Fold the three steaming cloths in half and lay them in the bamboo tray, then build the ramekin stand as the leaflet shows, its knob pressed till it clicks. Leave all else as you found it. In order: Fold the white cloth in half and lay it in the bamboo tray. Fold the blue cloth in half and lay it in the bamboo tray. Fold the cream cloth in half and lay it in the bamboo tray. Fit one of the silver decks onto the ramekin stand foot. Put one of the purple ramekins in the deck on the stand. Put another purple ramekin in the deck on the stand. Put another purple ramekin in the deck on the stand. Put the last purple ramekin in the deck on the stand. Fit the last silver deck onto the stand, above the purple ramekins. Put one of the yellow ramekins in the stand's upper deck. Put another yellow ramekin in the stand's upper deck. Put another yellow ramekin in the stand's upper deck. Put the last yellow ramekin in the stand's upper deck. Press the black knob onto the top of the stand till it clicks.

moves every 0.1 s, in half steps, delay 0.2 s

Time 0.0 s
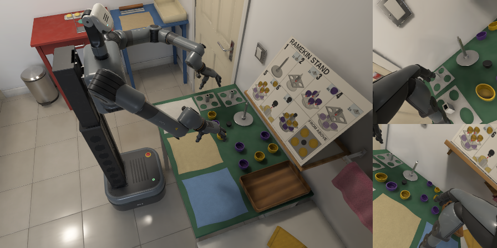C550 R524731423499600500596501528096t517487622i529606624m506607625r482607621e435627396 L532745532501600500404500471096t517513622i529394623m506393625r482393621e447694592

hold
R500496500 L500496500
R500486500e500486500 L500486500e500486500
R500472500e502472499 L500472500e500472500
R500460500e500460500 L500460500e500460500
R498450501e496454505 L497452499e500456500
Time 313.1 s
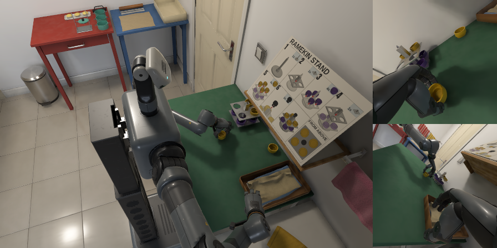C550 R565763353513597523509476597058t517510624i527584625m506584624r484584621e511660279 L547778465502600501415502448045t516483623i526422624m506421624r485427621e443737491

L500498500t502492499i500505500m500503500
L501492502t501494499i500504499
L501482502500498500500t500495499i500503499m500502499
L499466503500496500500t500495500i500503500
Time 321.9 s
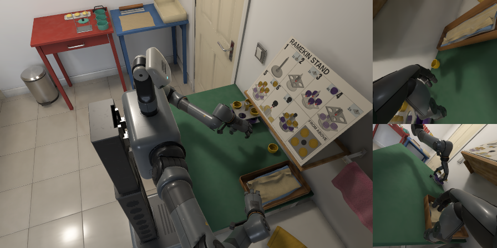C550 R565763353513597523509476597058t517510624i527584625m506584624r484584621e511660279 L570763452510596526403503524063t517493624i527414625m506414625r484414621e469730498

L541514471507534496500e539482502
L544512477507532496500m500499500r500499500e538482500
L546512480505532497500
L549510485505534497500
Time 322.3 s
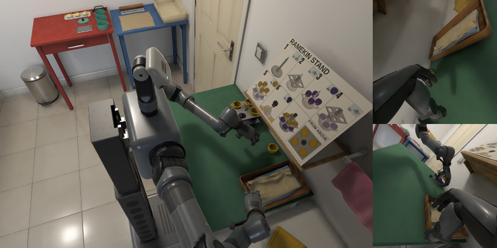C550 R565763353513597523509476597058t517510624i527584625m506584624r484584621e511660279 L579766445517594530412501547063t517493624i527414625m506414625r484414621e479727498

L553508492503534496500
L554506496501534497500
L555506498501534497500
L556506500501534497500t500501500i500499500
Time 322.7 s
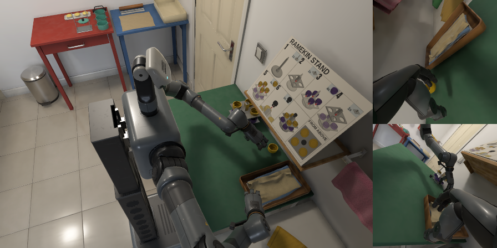C550 R565763353513597523509476597058t517510624i527584625m506584624r484584621e511660279 L590769442527592529426500568063t517493624i527414625m506413625r484413621e488722498

L557506501501534497500
L559504500501534497500
L556504500501532497500
L549502499500530496500
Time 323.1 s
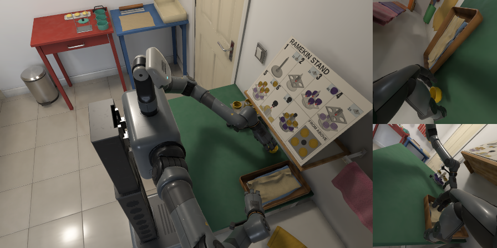C550 R565763353513597523509476597058t517510624i527584625m506584624r484584621e511660279 L603770441535591522446500584064t517493624i527413625m506413625r484413621e498714497

L537502501501522497500
L522500499501514497500
L511498499
L503498501500502500500
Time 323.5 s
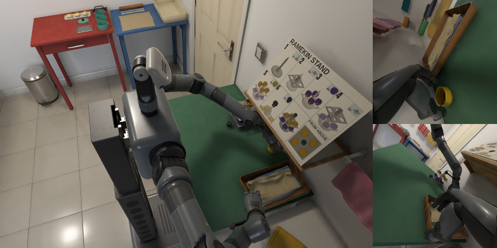C550 R565763353513597523509476597058t517510624i527584625m506584624r484584621e511660279 L613771441541590515465500594064t517494624i527413625m506413625r484413621e508707492

hold
hold
L500504500
L500508500
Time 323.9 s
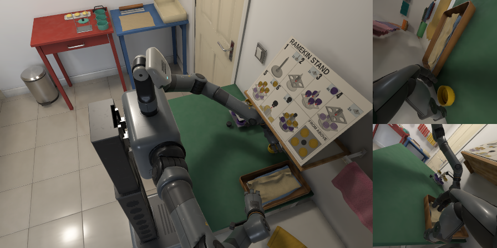C550 R565763353513597523509476597058t517510624i527584625m506584624r484584621e511660279 L615771441542590514468500595064t517494624i527413625m506413625r484413621e510706491

L501516502
L504520503
L503524501
L500522500
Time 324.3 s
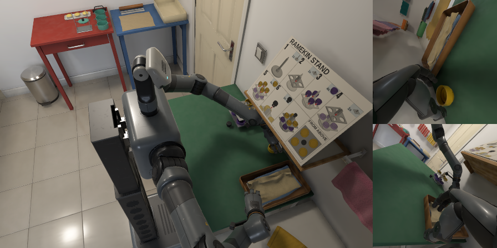C550 R565763353513597523509476597058t517510624i527584625m506584624r484584621e511660279 L615773441541590514468500595064t517494624i527413625m506413625r484413621e510707490

L498518501
L500510500
L500506500
hold
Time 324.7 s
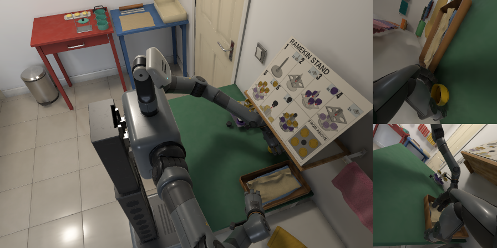C550 R565763353513597523509476597058t517510624i527584625m506584624r484584621e511660279 L615777441541590514468500595064t517494624i527413625m506413625r484413621e510708488

hold
Lt500497500i500503500m500503500r500503500
Li500502500m500501499
Lt500492500i500504500m500502499
Lt500499500i500501500m500501500
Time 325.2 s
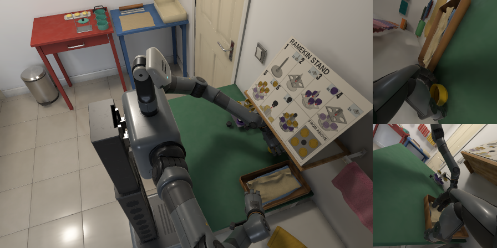C550 R565763353513597523509476597058t517510624i527584625m506584624r484584621e511660279 L615778441541590514468500595062t517492624i527414625m506414625r484414621e510709487

Lt500495500i500504500m500503500r500503500
Lt500499500i500502500m500502500r500502500
Lt500498500m500501500r500502500
Lt500493500i500504500m500502500r500501500
Lt500498500i500503500m500504500r500503500
Lt500497500m500501500
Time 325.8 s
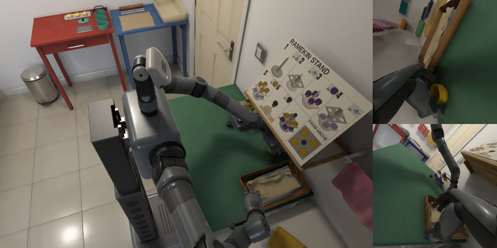C550 R565763353513597523509476597058t517510624i527584625m506584624r484584621e511660279 L615778441541590514468500595053t517487624i527418625m506417624r484418621e510709487

Lt501494499i500504500m500502500r501506500
Lt501489499i500506500m500502500
hold
Li500507499
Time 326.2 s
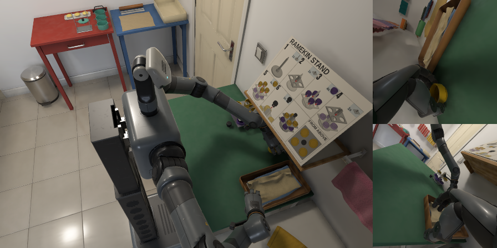C550 R565763353513597523509476597058t517510624i527584625m506584624r484584621e511660279 L615778441541590514468500595048t517484624i527420625m506419624r485421621e510709487

Lt501488498i499510499m500505499r500502500
Lr500503500
Lt501489498
Lt501490499i499508499
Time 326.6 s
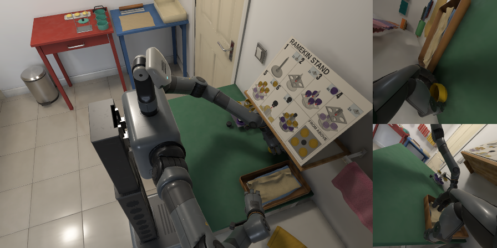C550 R565763353513597523509476597058t517510624i527584625m506584624r484584621e511660279 L615778441541590514468500595045t517482624i526421625m506421624r485425621e510709487

Lt501491499i499507499m500503500
Lt501492499
Lt501493499i500506499m500502500
L498498501t501494499i500505499
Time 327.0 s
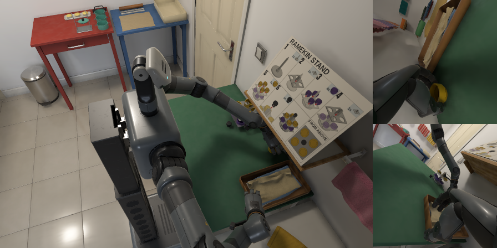C550 R565763353513597523509476597058t517510624i527584625m506584624r484584621e511660279 L615778441541590514468500595045t516483624i526421625m506421624r485427621e510709487

L496492500
L490484498500498500500e495490516
L483472498500494500500t501492499
L475464500500492500500t501491499i500506500
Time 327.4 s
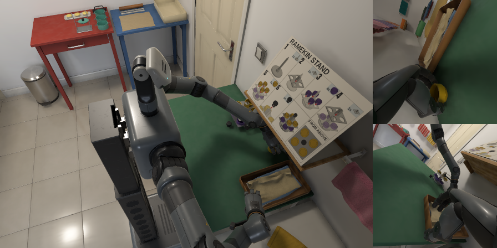C550 R565763353513597523509476597058t517510624i527584625m506584624r484584621e511660279 L615777441541590514468500595046t516484623i526421624m506421625r485427621e510709488

L462470505500492500500
L452478512500490500500
L445486516500488500500
L444488518500488500500
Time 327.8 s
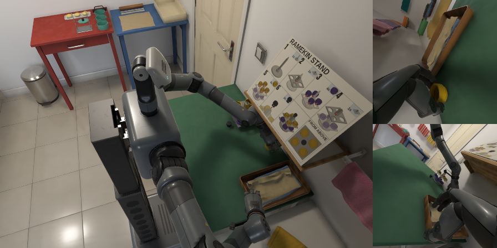C550 R565763353513597523509476597058t517510624i527584625m506584624r484584621e511660279 L608771441541590517463500593046t516483623i526421625m506421625r485427621e505707495

L444488518500488500500
L446488517500488500500t501493499
L446488517500488500500i500505499
L449486520501488502500
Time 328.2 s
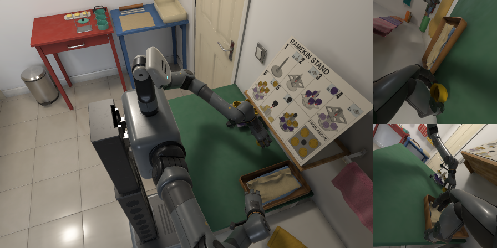C550 R565763353513597523509476597058t517510624i527584625m506584624r484584621e511660279 L596768446539590520454500589046t516483623i526421625m506421625r485427621e494709504

L454482524501490502500
L459476529500490500500t501491499i500506499
L463472533500492500500
L470470537498494501500m500503499
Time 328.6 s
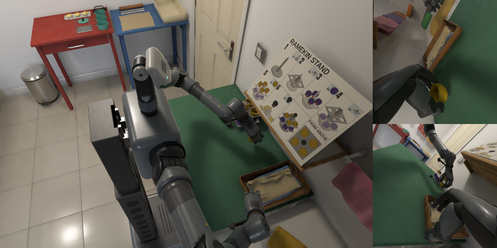C550 R565763353513597523509476597058t517510624i527584625m506584624r484584621e511660279 L586764451537590523447500585046t517483623i526421624m506421625r485427621e484710509

L473468539499494503500
L476466540501494502500
L478470543500496500500m500502500
L481474546500496500500
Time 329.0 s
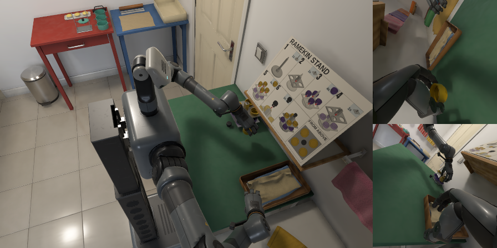C550 R565763353513597523509476597058t517510624i527584625m506584624r484584621e511660279 L579757459536590525443500582045t517483623i526422624m506421624r485427621e475706515

L488482550500496500500
L494490553500496500500
L499498557501496502500
L502502560
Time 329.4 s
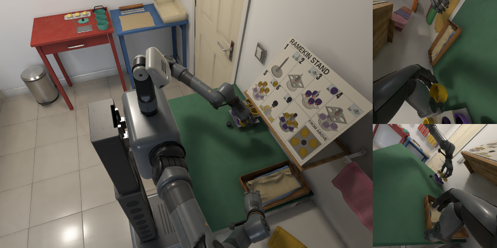C550 R565763353513597523509476597058t517510624i527584625m506584624r484584621e511660279 L575752469536590526440500580046t517483623i526421624m506421625r485427621e469699520

L504502559500498500500
L503500553500496500500
L501500536
L501500522
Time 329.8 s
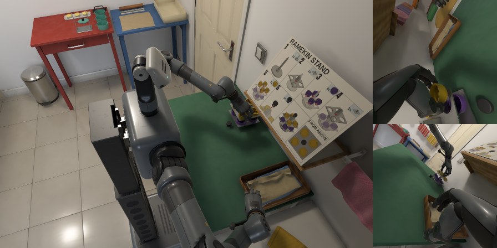C550 R565763353513597523509476597058t517510624i527584625m506584624r484584621e511660279 L576753482534590527439500579046t517483623i526421624m506421625r485427621e465693522

L501500511
L500500504
hold
hold
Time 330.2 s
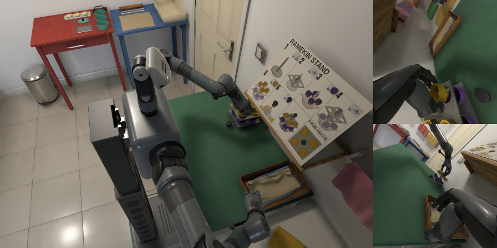C550 R565763353513597523509476597058t517510624i527584625m506584624r484584621e511660279 L576753486534590527438500578046t517483623i526421624m506421625r485427621e464691523

hold
L500502500
L501504502
L501508502
L503512501
L503514501
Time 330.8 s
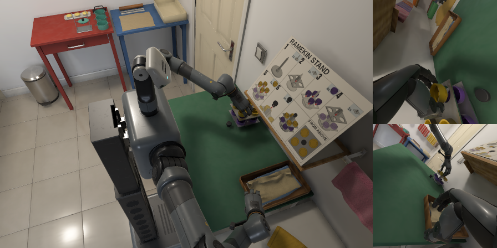C550 R565763353513597523509476597058t517510624i527584625m506584624r484584621e511660279 L576753486534590527438500578046t517483623i526421624m506421625r485427621e464691523

L500512500
L497510499
L500506500
L500502500
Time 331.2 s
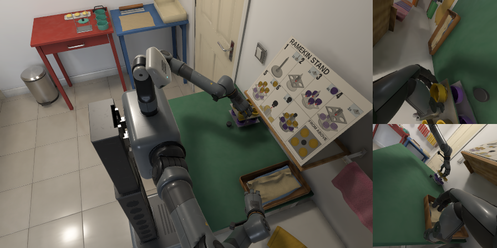C550 R565763353513597523509476597058t517510624i527584625m506584624r484584621e511660279 L577756487534590527438500578046t517483623i526421624m506421625r485427621e464693523

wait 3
Lt501495500i500503500m500501500
Lt500501500i500501500m500501500
Li500499500m500499500r500499500
Lt500501500i500498500m500498500r500498500
Lt500502500i500497500m500497500r500497500
Li500497500m500497500r500497500
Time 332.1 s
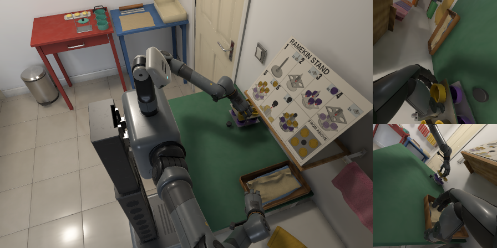C550 R565763353513597523509476597058t517510624i527584625m506584624r484584621e511660279 L576757486534590527438500578048t516485623i526421624m506421625r485427621e464693522

Lt500502500i500499500m500499500
Lt500502500r499493500
Lt500506500i500497500m500496500r499490500
Li500496500r499491500
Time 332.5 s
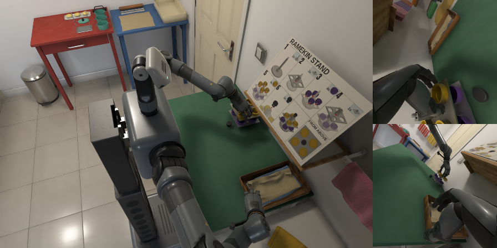C550 R565763353513597523509476597058t517510624i527584625m506584624r484584621e511660279 L576757486534590527438500578052t516487623i527418624m506418625r485424621e464693522

hold
hold
hold
hold
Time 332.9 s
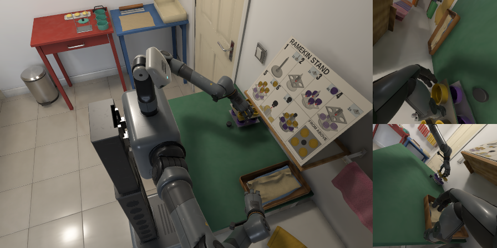C550 R565763353513597523509476597058t517510624i527584625m506584624r484584621e511660279 L576757486534590527438500578062t516492623i527414624m506414625r484414621e464693522

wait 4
L500492500
L500482500
L497468499500502500500
L493462499498506501500t501499500i500501500m500501500r500501500
L484470499497514504500
L475486500497522506500t500498500m500501500r500502500
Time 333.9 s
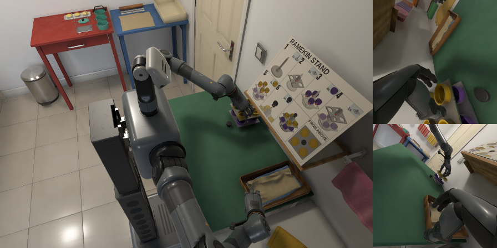C550 R565763353513597523509476597058t517510624i527584625m506584624r484584621e511660279 L576753486534590527438500579062t516492623i527414624m506414625r484414621e464691523

L470494500498526508500t500499500i500501500m500501500
L470494498498526508500t500498500i500502500m500502500r500502500
L470492495496526509500t500496500i500503500m500501500
L470492495496526509500t500498500m500502500r500502500
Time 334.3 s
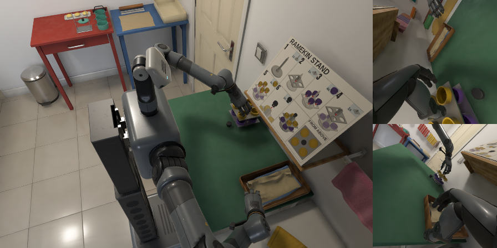C550 R565763353513597523509476597058t517510624i527584625m506584624r484584621e511660279 L571749486534592521450499587060t517491623i527415624m506415625r484415621e462684525

L470494498496526509500t500497500i500502500
L470496500496526509500t500493500i500504500m500503500r500502500
L474498498498528508500t500499500i500501500m500501500
L477504499498528508500t500495500i500504500m500502500r500502500
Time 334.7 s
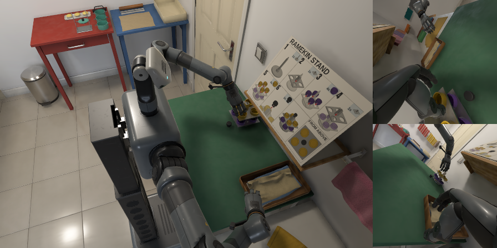C550 R565763353513597523509476597058t517510624i527584625m506584624r484584621e511660279 L565748485532594512468499595055t517488623i527418624m506417625r484417621e461680525

L482510500498526508500t500502500i500500501
L485518501498526508500t500501500i500501500m500503500r500502500e517510498
L489524501499526507500m500502500
L492530502499526507500t500499500i500502500m500502500r500502500
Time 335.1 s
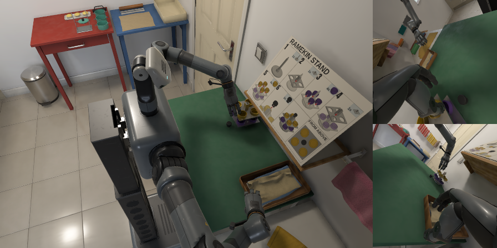C550 R565763353513597523509476597058t517510624i527584625m506584624r484584621e511660279 L560748485529596504488499599048t517484624i526421625m506419625r484419621e462681525

L495532503499526507500t500496500i500502500r500502500
L496534505499526507500t500498500m500502500
L497538504501520506500t500497500i500502500
L501546502502514504500t500501500i500501500m500501500
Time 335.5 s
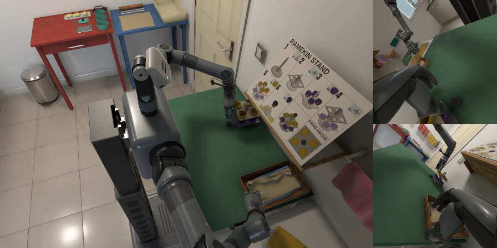C550 R565763353513597523509476597058t517510624i527584625m506584624r484584621e511660279 L557755485524597498508500600046t517484624i526422625m506421625r485421621e467686524

L505550502501508502500i500499500
L506552503i500499500
L505540502
L503524501
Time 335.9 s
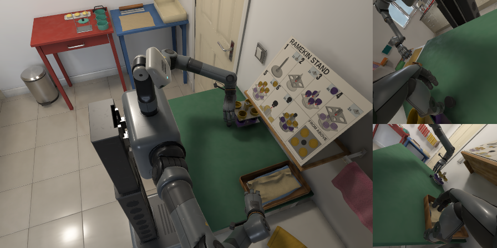C550 R565763353513597523509476597058t517510624i527584625m506584624r484584621e511660279 L558764485521598496520500598044t517483624i526423625m506423625r485422621e472692521

L501510502
L500504500
hold
hold
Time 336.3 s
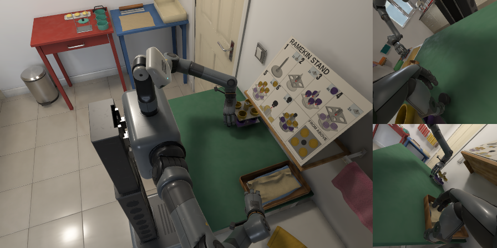C550 R565763353513597523509476597058t517510624i527584625m506584624r484584621e511660279 L558770486520598496520500598045t517484624i526423625m506423625r485422621e474695520

L503502501
L503506501r500501500
L504512503
L505516504e510502497
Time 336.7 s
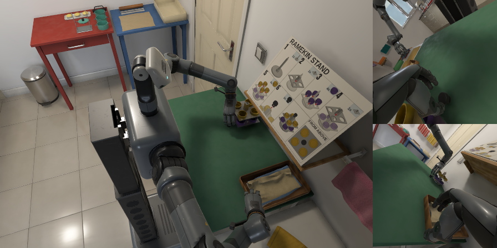C550 R565763353513597523509476597058t517510624i527584625m506584624r484584621e511660279 L559771486520598496520500598045t517484624i526423625m506423625r485422621e474695520

L504520503
L504520503
L503522501
L502520499
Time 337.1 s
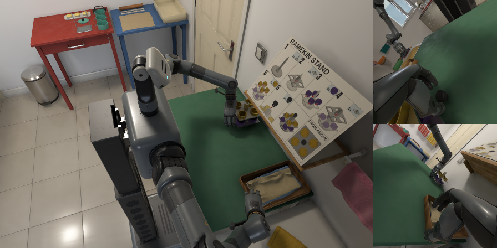C550 R565763353513597523509476597058t517510624i527584625m506584624r484584621e511660279 L560775486520598496520500598045t517484624i526423625m506423625r485423621e476696519

L500516500
L500510500
hold
hold
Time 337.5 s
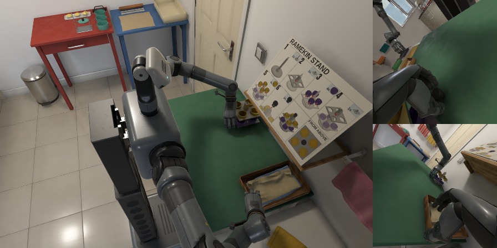C550 R565763353513597523509476597058t517510624i527584625m506584624r484584621e511660279 L560779486520598496520500598045t517484624i526423625m506423625r485423621e477699518

Lt500497500i500503500m500503500r500503500
Lt500496500i500502500m500501500
Lt501488498i500506499m500504499
Lt500498500i500501500m500501500
Lt500493499i500505499m500504499r500503500
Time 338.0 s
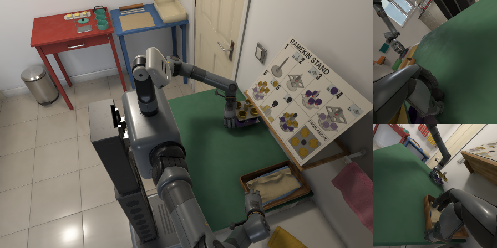C550 R565763353513597523509476597058t517510624i527584625m506584624r484584621e511660279 L560779486520598496520500598040t517481624i526425625m506424625r485425621e477699518

Lt499502501i500500501m500501501
Lt500497500i500502500m500501500
Lt501490498i500506499m500503499
Lt500500501i500502500m500503500r500502500
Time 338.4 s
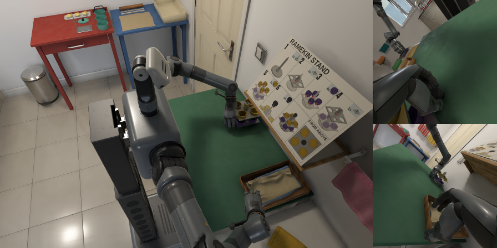C550 R565763353513597523509476597058t517510624i527584625m506584624r484584621e511660279 L560779486520598496520500598032t517476623i526428625m506427625r485428621e477699518

Lt500501500m500501500r500505500
Lt500496499i500503499m500501500
Lt501489497i499507498m500503499r500500499
Lt501488497m500504499r500503500
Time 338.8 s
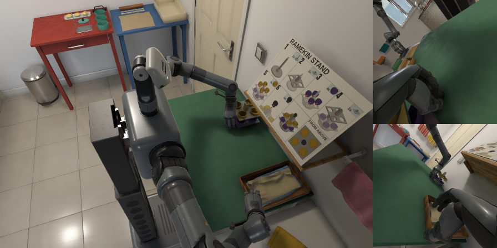C550 R565763353513597523509476597058t517510624i527584625m506584624r484584621e511660279 L560779486520598496520500598028t517474623i526430625m506429624r485431621e477699518

Lt502482495i499511498m500505499
Lt503479494i499514497m500506499
Lt502483495i499512497
Lt502487497i499511498m500505499r500501500
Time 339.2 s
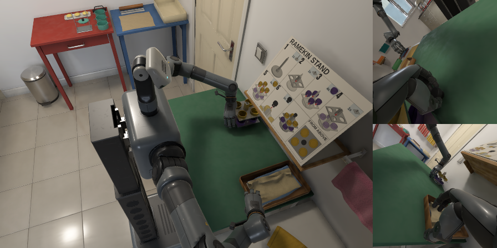C550 R565763353513597523509476597058t517510624i527584625m506584624r484584621e511660279 L560779486520598496520500598023t516470622i526431624m506431624r486434621e477699518

Lt502489497i499510498
Lt502490497i499509498m500504498
Lt502491498i499507498m500503499
Lt502492498m500502499
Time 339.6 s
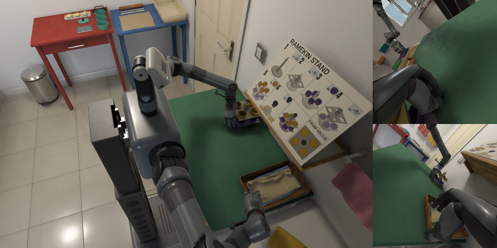C550 R565763353513597523509476597058t517510624i527584625m506584624r484584621e511660279 L560779486520598496520500598023t516471623i525431625m506431624r486436621e477699518

Li500506498
hold
hold
L497492499t501490498i499507499
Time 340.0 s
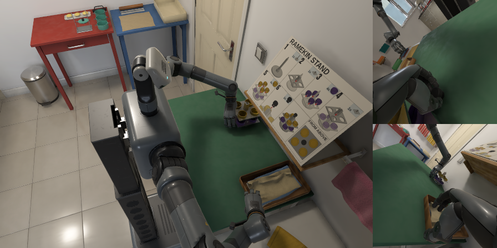C550 R565763353513597523509476597058t517510624i527584625m506584624r484584621e511660279 L560779486520598496520500598024t517472623i526431624m506431624r486436621e477699518

L495482498m500503499
L492468498t502489497i499508498r500501500
L489454497i499509498m500504499r500502500
L492444498500498500500
